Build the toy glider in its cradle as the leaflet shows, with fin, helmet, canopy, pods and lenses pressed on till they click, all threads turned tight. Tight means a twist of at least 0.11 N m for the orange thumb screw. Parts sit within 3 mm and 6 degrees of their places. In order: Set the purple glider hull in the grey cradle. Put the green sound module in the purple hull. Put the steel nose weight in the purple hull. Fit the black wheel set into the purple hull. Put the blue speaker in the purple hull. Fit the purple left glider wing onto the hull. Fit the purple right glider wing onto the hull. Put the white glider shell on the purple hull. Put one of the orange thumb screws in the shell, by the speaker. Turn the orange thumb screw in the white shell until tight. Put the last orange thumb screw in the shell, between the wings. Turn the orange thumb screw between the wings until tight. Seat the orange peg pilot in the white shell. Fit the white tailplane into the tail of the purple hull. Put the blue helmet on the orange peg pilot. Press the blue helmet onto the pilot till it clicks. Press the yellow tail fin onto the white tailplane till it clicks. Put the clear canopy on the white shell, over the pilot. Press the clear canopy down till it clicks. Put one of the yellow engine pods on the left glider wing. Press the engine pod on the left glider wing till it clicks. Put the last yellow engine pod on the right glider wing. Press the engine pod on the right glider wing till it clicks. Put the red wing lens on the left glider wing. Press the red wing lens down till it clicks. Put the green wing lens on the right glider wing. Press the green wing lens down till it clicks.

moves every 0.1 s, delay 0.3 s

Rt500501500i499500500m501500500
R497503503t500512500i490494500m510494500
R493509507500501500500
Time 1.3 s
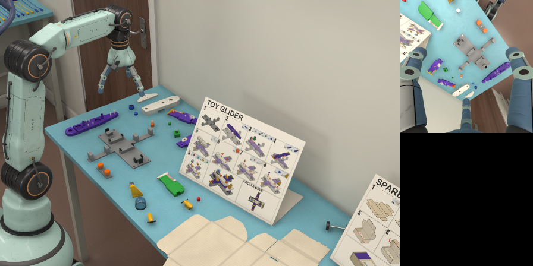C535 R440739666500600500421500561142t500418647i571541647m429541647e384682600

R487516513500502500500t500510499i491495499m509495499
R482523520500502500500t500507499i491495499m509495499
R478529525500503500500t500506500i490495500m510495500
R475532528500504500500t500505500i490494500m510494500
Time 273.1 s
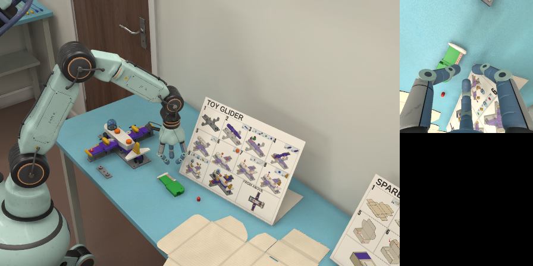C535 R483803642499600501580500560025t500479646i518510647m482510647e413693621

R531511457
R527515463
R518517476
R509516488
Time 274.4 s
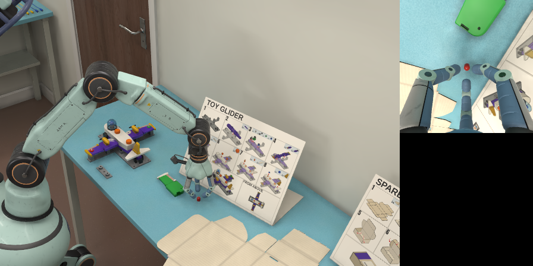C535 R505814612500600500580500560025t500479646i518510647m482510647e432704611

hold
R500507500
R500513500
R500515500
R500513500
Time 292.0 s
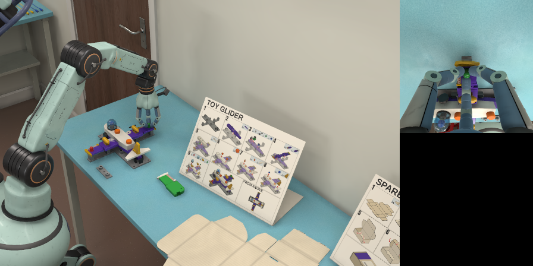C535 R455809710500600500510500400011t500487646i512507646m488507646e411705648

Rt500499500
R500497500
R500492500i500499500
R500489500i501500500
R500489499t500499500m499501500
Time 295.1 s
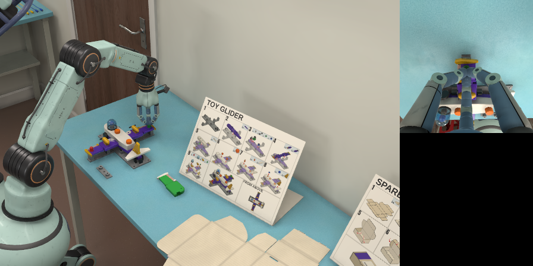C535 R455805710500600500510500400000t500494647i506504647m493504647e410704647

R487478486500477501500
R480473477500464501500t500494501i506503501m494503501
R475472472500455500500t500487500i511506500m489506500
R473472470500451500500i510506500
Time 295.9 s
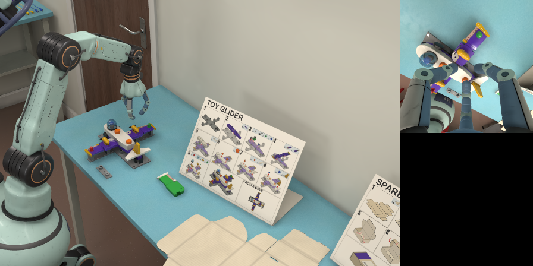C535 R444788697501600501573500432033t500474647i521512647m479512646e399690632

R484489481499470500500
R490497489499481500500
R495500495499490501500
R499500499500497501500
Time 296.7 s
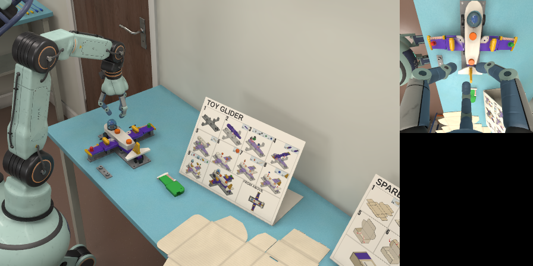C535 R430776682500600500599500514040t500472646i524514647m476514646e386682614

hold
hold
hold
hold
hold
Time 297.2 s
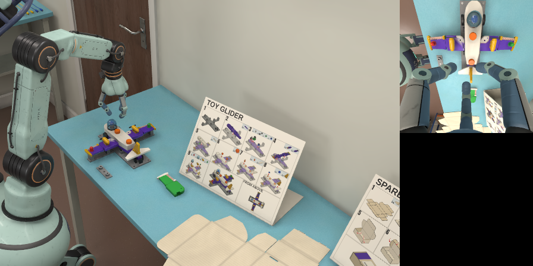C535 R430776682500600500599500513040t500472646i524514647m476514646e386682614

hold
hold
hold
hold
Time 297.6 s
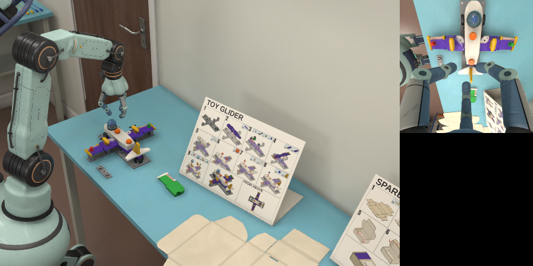C535 R430776682500600500599500513040t500472646i524514647m476514646e386682614

hold
hold
hold
hold
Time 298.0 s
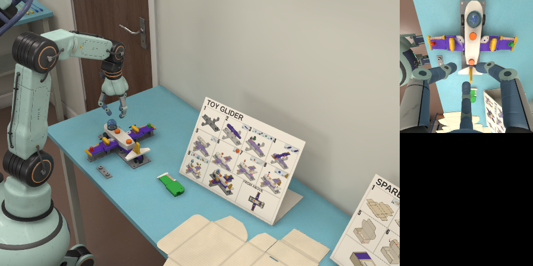C535 R430776682500600500599500513040t500472646i524514647m476514646e386682614

done
